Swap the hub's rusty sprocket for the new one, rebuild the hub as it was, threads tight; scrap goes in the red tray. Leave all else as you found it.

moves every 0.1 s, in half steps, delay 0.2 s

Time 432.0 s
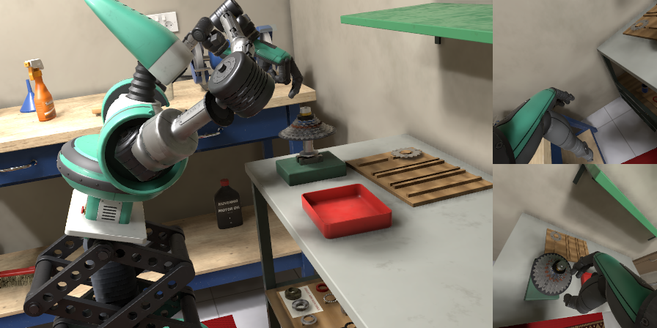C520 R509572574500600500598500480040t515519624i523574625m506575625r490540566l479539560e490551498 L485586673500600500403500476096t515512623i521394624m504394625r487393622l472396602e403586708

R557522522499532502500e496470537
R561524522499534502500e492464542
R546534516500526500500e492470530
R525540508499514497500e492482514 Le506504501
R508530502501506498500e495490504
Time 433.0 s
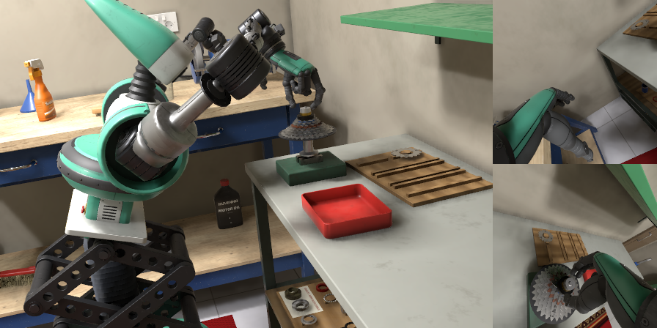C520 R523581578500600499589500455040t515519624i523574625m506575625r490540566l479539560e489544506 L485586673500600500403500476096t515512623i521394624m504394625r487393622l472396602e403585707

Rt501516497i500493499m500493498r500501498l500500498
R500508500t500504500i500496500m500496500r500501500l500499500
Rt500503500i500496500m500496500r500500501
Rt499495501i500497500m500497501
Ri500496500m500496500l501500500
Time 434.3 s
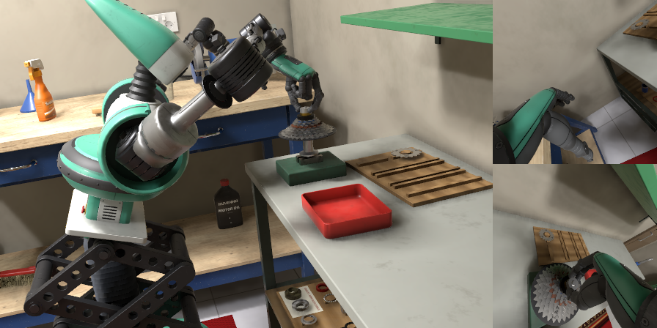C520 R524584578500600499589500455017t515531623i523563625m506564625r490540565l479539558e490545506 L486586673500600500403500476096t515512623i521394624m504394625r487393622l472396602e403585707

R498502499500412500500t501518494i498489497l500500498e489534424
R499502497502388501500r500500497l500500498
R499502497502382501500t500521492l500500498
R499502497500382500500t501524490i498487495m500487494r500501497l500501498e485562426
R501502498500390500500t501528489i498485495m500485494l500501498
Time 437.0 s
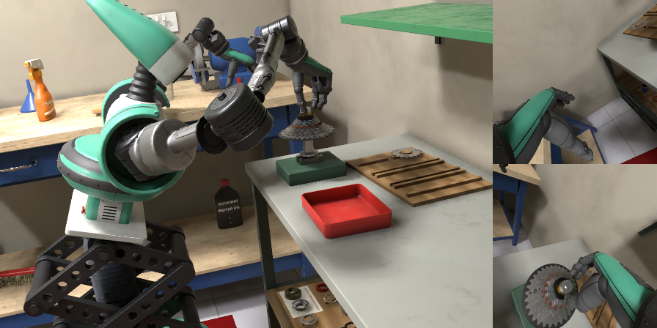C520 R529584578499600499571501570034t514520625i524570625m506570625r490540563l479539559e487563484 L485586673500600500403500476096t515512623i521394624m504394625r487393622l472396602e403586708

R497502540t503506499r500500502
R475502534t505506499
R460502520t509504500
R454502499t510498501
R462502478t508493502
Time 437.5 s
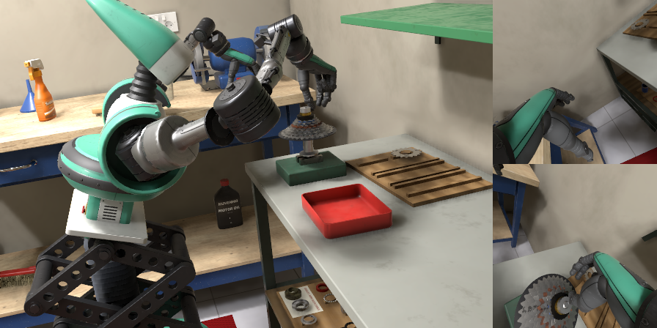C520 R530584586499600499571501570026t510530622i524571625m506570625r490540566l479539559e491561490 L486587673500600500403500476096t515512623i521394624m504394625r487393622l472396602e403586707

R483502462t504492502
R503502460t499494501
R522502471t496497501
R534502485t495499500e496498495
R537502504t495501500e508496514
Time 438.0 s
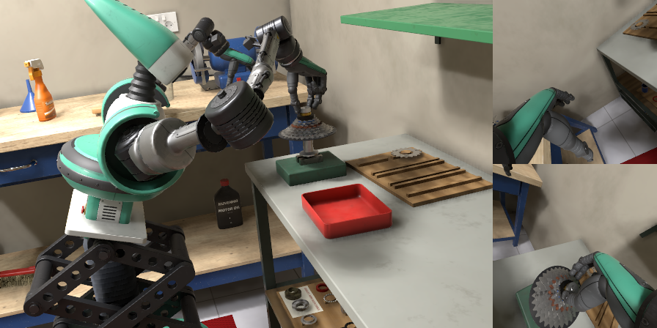C520 R525584580500600499571501570033t520522625i524571625m506570625r490540566l479539559e488562485 L485586673500600500403500476096t515512623i521394624m504394625r487393622l472396602e403586708

R531502523t495504499e516492528
R515502537t497506499e518492532
R497502540t500508499e513486529
R476502532t504507499e506488517
R460500520t508505500e499488506
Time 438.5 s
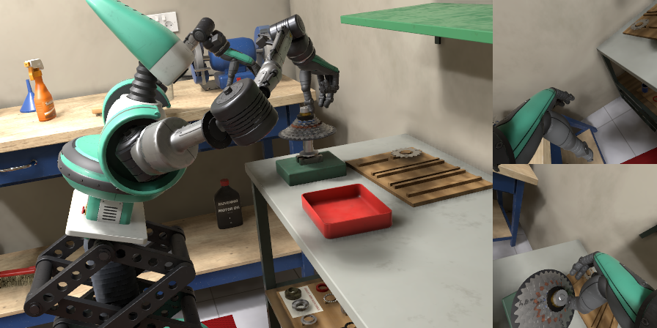C520 R532584583499600499571501570036t509519624i524571625m506570625r490540566l479539559e490561488 L486586673500600500403500476096t515512623i521394624m504394625r487393622l472396602e404586708

R456502500t509499501
R461504479t508493502
R479504462t505490502
R496502456t501488502
R502502469t498490502
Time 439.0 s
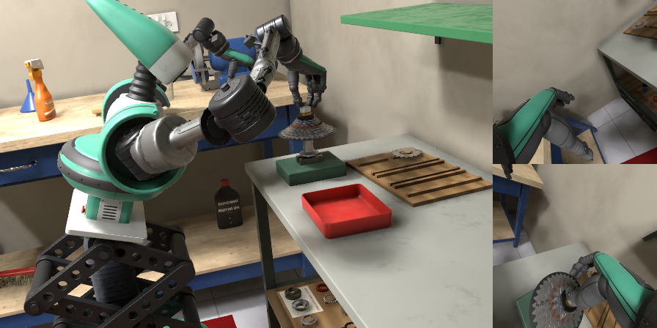C520 R524584584500600499571501570024t519531623i524571625m506570625r490540566l479539559e489560488 L485587674500600500403500476096t515512623i521394624m504394625r487393622l472396602e403586708

Rt495493501
Rt496500500
R499502502
Rt498503499
Rt499502500
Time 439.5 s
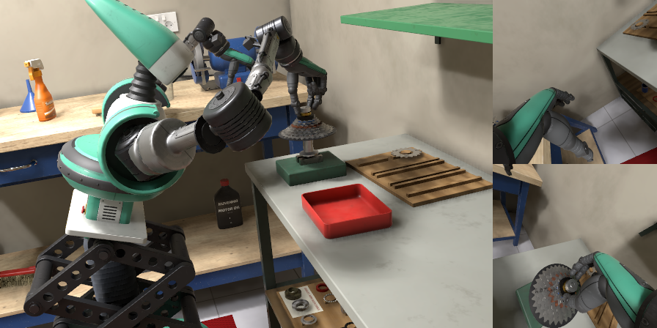C520 R524584579500600499571501570035t516520625i524571625m506570625r490540566l479539559e487562483 L486586673500600500403500476096t515512623i521394624m504394625r487393622l472396602e403586707

R510502499
R526502495500502500500
R537502501501504498500
R537502512501504498500
R523502528500504500500t500504499
R507502539500504500500t501506499e513480533
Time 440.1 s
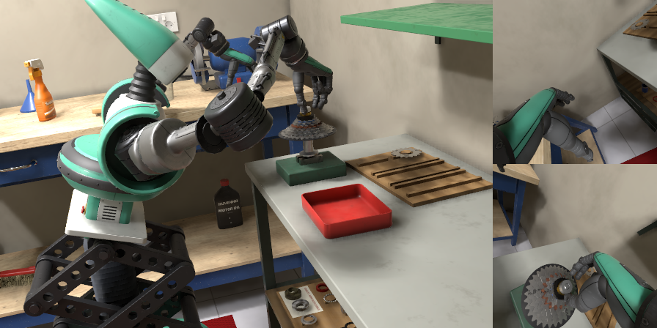C520 R529584578500600499572501569035t515520625i524571625m506570625r490540566l479539559e488563484 L485586673500600500403500476096t515512623i521394624m504394625r487393622l472396602e403586708

R488502537500506500500t503507499
R469500528t507505500
R458502512500504500500t510501501
R457502491500506500500t509495501
R471504471500506500500t506492501
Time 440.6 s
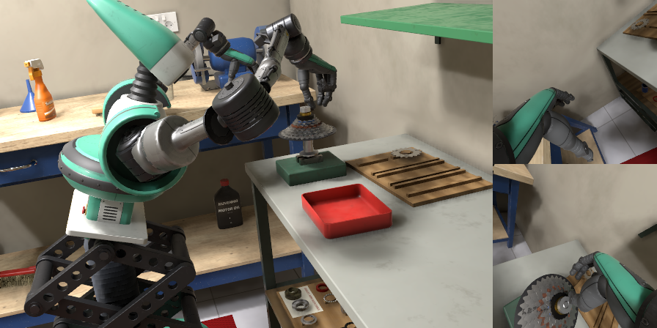C520 R530584585500600499575501567025t510530623i524571625m506570625r490540566l479539559e490559490 L486587673500600500403500476096t515512623i521394624m504394625r487393622l472396602e404586708

R491502460501506498500t501492501
R511502462500504500500t497496501
R525502473500504500500t495498501
R536502491500504500500t494500500
R539502509500504500500t496502500
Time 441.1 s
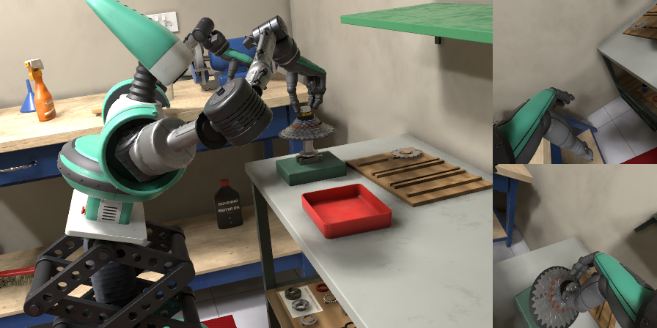C520 R525584580500600500577500563034t520522624i524571625m506570625r490540566l479539559e487561485 L485586673500600500403500476096t515512623i521394624m504394625r487393622l472396602e404586708

R530502525500504500500t497505499
R513502538500504500500t499507499e513480533
R491502539500504500500t502507499
R472502532500504500500t505507500
R459502515500504500500t509502501
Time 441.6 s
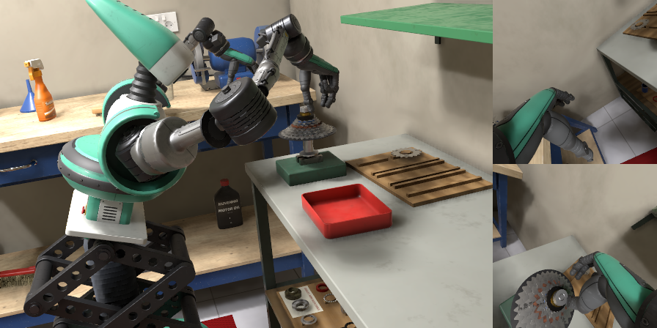C520 R533584581500600499580501560036t509519624i524571625m506570625r490540566l479539559e489560489 L486586673500600500403500476096t515512623i521394624m504394625r487393622l472396602e404586708

R455502494498506499500t509496502
R466502475t507491502
R485504463500504500500t503488502
R507504460502504501500t499489501
R524504468500506500500t496490501
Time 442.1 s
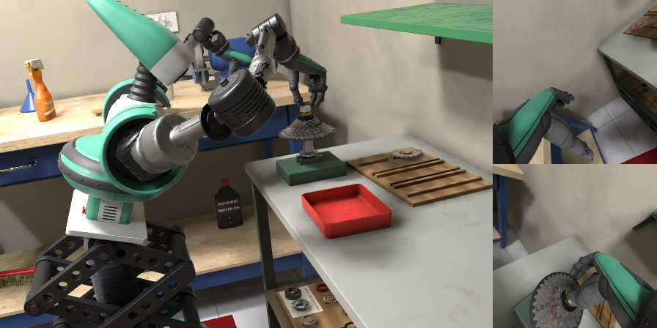C520 R525583584500600499582500558024t519531623i524571625m506570625r490540566l479539559e489558489 L485587674500600500403500476096t515512623i521394624m504394625r487393622l472396602e404586708

R535502484t494495500
R539502505500504500500t493499500
R528504524500504500500t495502500
R514502536500504500500t498506500e514484531
R494502538500504500500t501509500e508476530
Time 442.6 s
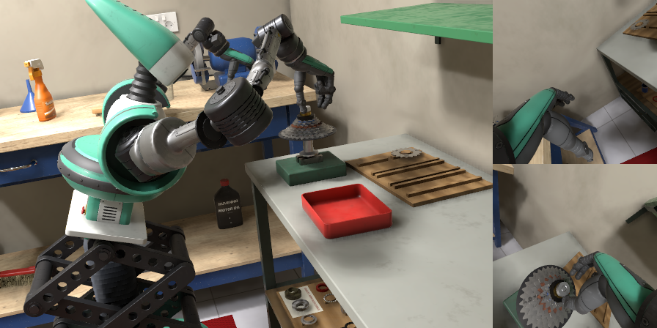C520 R531583578500600499584500554041t516514625i524571625m506570625r490540566l479539559e488560486 L485586673500600500403500476096t515512623i521394624m504394625r487393622l472396602e404586708

R475502534500504500500t507511500e504480521
R462502521500506500500t512510500
R453502505t517504501
R458502484500506500500t517494502
R475506464500506500500t511486503
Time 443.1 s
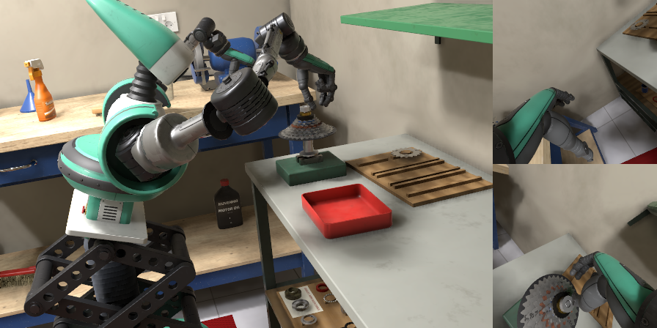C520 R530583584500600499586500551023t504532622i524571625m506570625r490540566l479539559e490557491 L486586673500600500403500476096t515512623i521394624m504394625r487393622l472396602e403586707

R499504458500506500500t504486503
R521502464500504500500t500489502
R534502483500504500500t497493501
R538502502500504500500t495497500
R533502519500504500500t494503500
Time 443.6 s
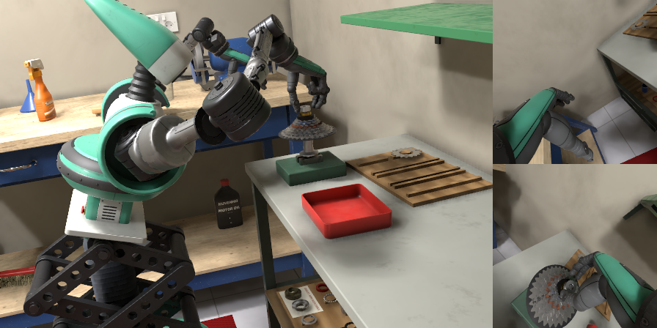C520 R526583578500600499588500548035t525520625i524571625m506570625r490540566l479539559e487559486 L485586673500600500403500476096t515512623i521394624m504394625r487393622l472396602e403586708

R520504533500506500500t493510500
R502504540t497516499e509480531
R483504541501504498500t503521499
R469502528501506498500t511522499
R458502512t520519500
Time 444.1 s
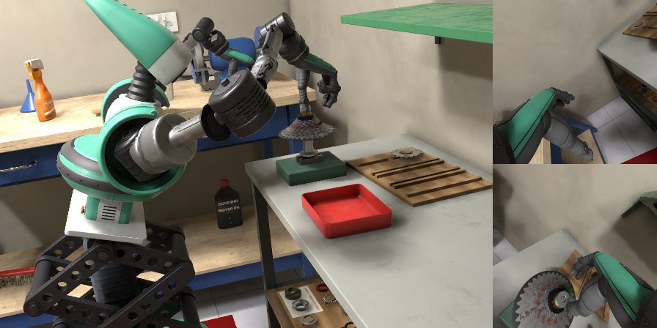C520 R532583581499600499590501544048t505508624i524571625m506570625r490540566l479539559e489557491 L486586673500600500403500476096t515512623i521394624m504394625r487393622l472396602e403586707

R459500494500506500500t522514500
R469500482502506501500t524509501
R485502477500506500500t525502502
R505504480500506500500t525496502
R520502493t527494501
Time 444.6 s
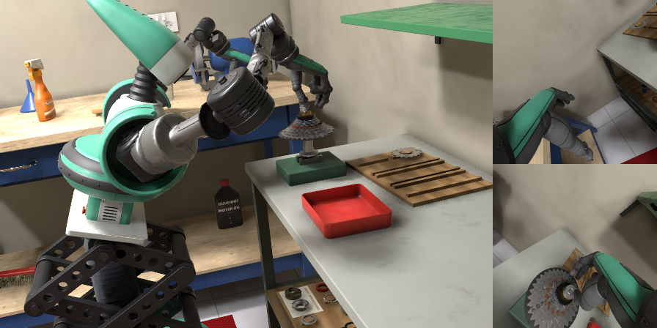C520 R527583579500600499591500541020t502536620i524571625m506570625r490540566l479539559e488557489 L486586673500600500403500476096t515512623i521394624m504394625r487393622l472396602e404586707

R530504508500504500500t523494500
R527504525500504500500t519496500
R517504542500506500500t516498500e515484534
R497504549t514498500e511478537
R476502541500506500500t509492501
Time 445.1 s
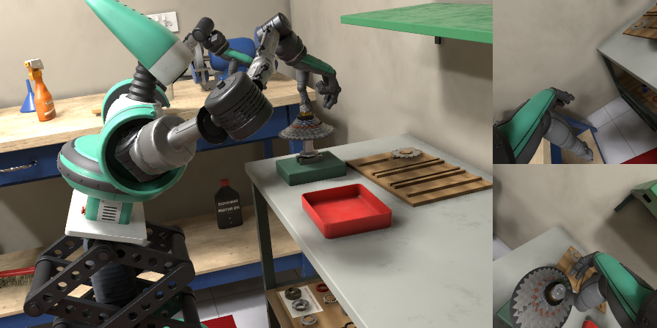C520 R533583576500600499593500537029t519526624i524571625m506570625r490540566l479539559e488558488 L486586673500600500403500476096t515512623i521394624m504394625r487393622l472396602e403586708

R465500519t493495501
R463500499501504498500t484498501
R467502481500504500500t484500500
R475502467500506500500t489500500
R485502470t495500500
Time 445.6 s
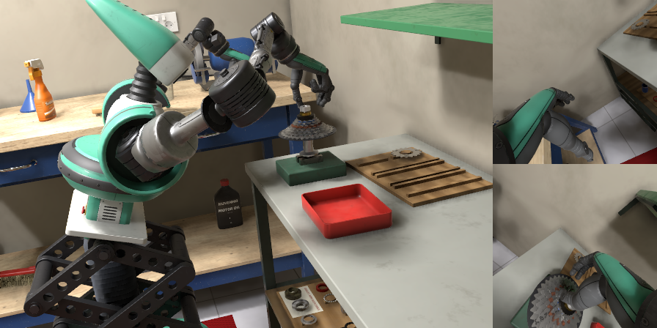C520 R528583584500600499594500534033t526522624i524571625m506570625r490540566l479539559e489554493 L485586673500600500403500476096t515512623i521394624m504394625r487393622l472396602e404586708

R494500483
R499502495
hold
hold
R497500498
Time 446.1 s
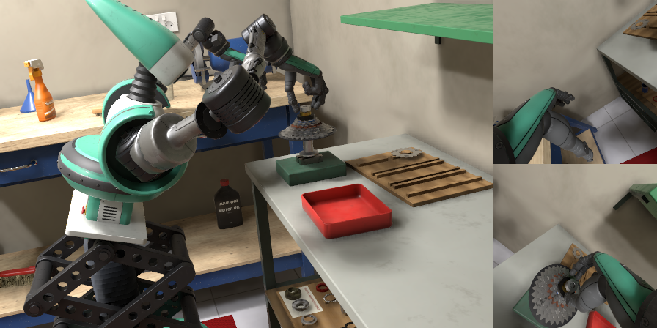C520 R524583578500600499595500531033t515523624i524571625m506570625r490540566l479539559e487556489 L486586673500600500403500476096t515512623i521394624m504394625r487393622l472396602e404586708

R492498498t500503500i500499500m500498500
R492498498502500501500t500505500i500496500m500496500
Rt500505500m500496500
R500502500t500505500i500496500m500496500
Rt500504500i500496500m500496500
Rt500504500i500496500m500496500
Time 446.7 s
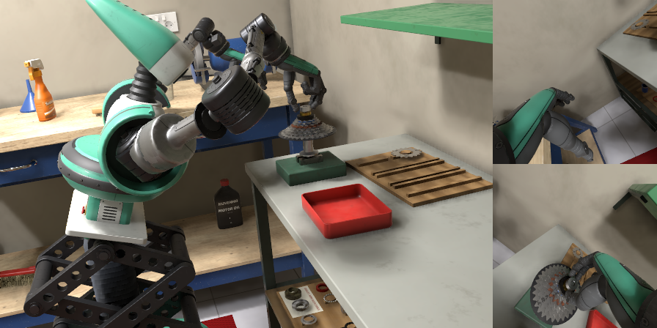C520 R523582578500600500595500531026t515527624i524568625m506567625r490540566l479539559e487556488 L486586673500600500403500476096t515512623i521394624m504394625r487393622l472396602e404586708

Rt500499500i500496500m500501500
Ri500496500m500501500
Rt500502499i500501500m500499499
Rt501510498i499498499m500495499r500500499l500500499
Rt501514496i499496498m500493498r500500497l501500497
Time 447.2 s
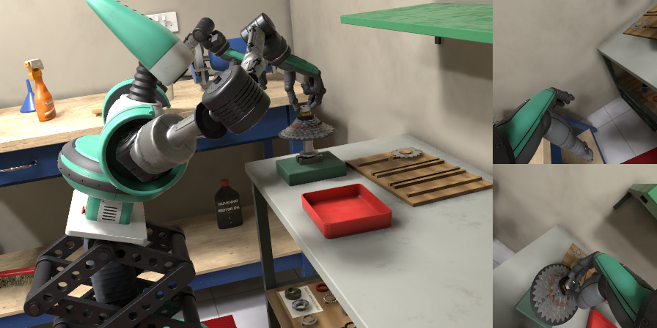C520 R524582578500600500595500531021t515528625i524563625m506566625r490540566l479539559e487556488 L486586673500600500403500476096t515512623i521394624m504394625r487393622l472396602e404586708

Rt501511497
R500502500500492500500t501512497i499494499m499493498r500500497
R501502498500454500500t501514496i499493498m499492497r500500497l501501497e495518481
R499502497500412500500
R500502496500388500500t501516495i499493498m500492497r500500497
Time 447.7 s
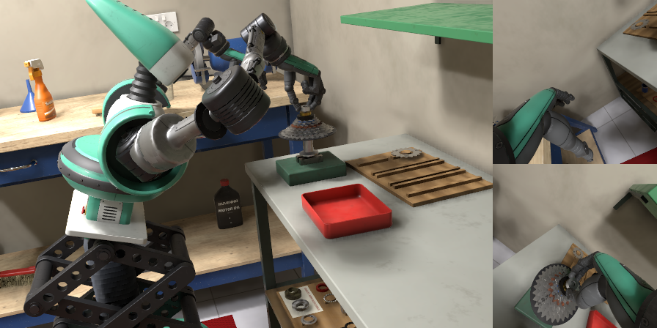C520 R523583578500600500594500533017t515531624i524563625m506564625r490540563l479539556e487556488 L486586673500600500403500476096t515512623i521394624m504394625r487393622l472396602e404586708

R502502497500390500500t501518494i499493498m500491496r500500497l500500498e506542482
R503494499503428499500t501520493i498491497m500490496l500500498
R500482500503470499500r500501498
R500470500l500501499
R500464500i499491497r499501499
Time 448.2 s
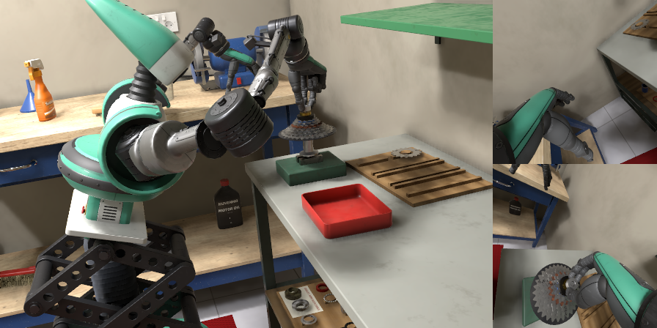C520 R524582578500600499543501590017t516531624i524563625m506564625r491540558l479540553e487565483 L486587673500600500403500476096t515512623i521394624m504394625r487393622l472396602e403586708

R502474501
R499490502r499501499l500501499
hold
hold
R498502515500512500500t500520493r500501499
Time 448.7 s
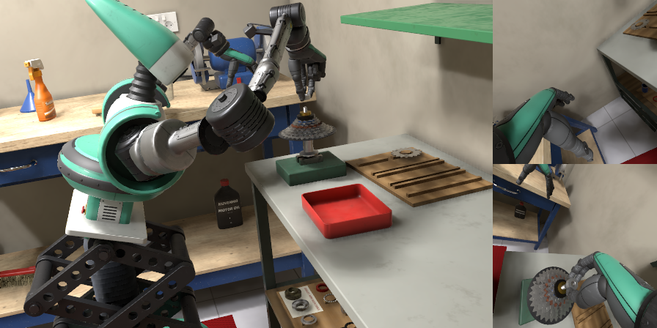C520 R524576578500600500541500591016t515531624i524562625m506564625r490541557l479541552e488563485 L486586673500600500403500476096t515512623i521394624m504394625r487393622l472396602e403586708

R494500534500526500500
R490502548500534500500
R488504551500536500500
R488506551500538500500e504460540
R488506551501538498500m500489495
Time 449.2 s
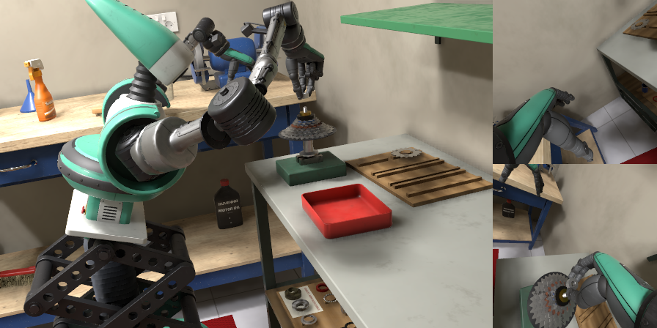C520 R523576584500600500554500584016t514532624i524562625m506564625r490542556l478542551e489560488 L486586673500600500403500476096t515512623i521394624m504394625r487393622l472396602e403586708

R488506551501538498500
R488508551500538500500
R489508549500540500500
R490512548500538500500
R492516542500538500500
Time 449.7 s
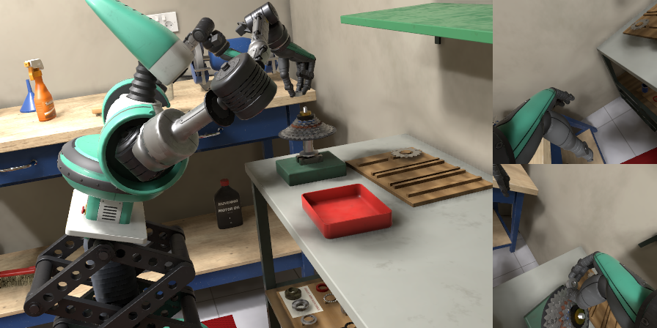C520 R520577597500600500579500562016t514532624i524562625m507564625r490542556l478542551e491551500 L486586673500600500403500476096t515512623i521394624m504394625r487393622l472396602e403586708

R492520537501538498500e495470555
R491524534501538498500e493472554
R491534534500534500500t503520494i499492498m499488495e497482552
R491562534500520500500e506500548
R494590534500508500500e515516537
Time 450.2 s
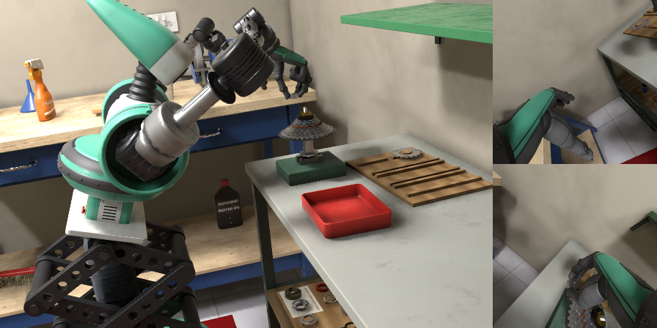C520 R518581608500600500595500532016t514532624i524562625m507564625r490542556l478542551e491544514 L486586673500600500403500476096t515512623i521394624m504394625r487393622l472396602e403586708

R497608521e520526521
R498610508e521530512
R498612499e521534508
R498608499e520534509
R500592500e517530510
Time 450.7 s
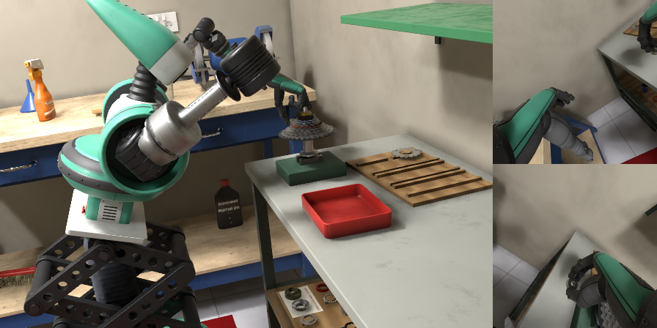C520 R517603614500600500597500523016t515532624i524562625m507564625r490542556l478542551e495548523 L486586673500600500403500476096t515512623i521394624m504394625r487393622l472396602e404586708

R500570500e512522512
R500546500
R498530499t501515495i499494498m499491496
Rt500505499i499498500m500497499
R500506500t500499500i500501500m500501500
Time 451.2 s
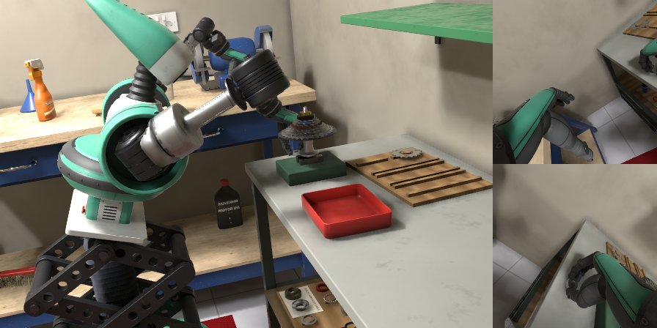C520 R517623614500600500597500523016t515532624i524562625m507564625r490542556l478542551e499555525 L486586673500600500403500476096t515512623i521394624m504394625r487393622l472396602e403586708

Rt500498500i500501500
Rt500498500i500501500m500501500
R498506499t500497500i500502500m500502500
Rt500492501i500506500m500506500r500499501l500499501
Rt500488501i500510500m500509500r500497503l501498503
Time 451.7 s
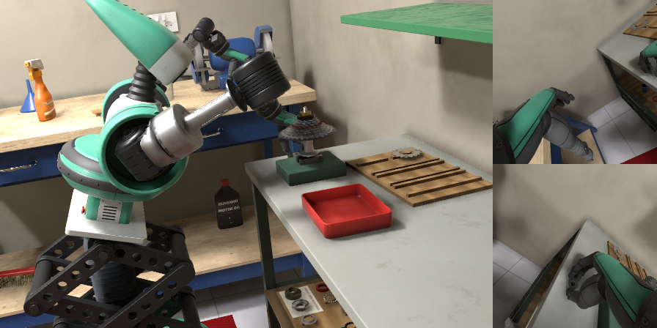C520 R517624614500600500597500523019t515531624i524564625m506566625r490542556l478542551e499555525 L485586673500600500403500476096t515512623i521394624m504394625r487393622l472396602e403586708

Rt500487501i499510500m500509500r500498506l500498505
Rt500487500i499505500m500505500
Rt500489500i499500500m499500500r500500503
Ri500498500m500498500r500500502l501500502
Rt500499500i501500500m500499500r500500504l501500504
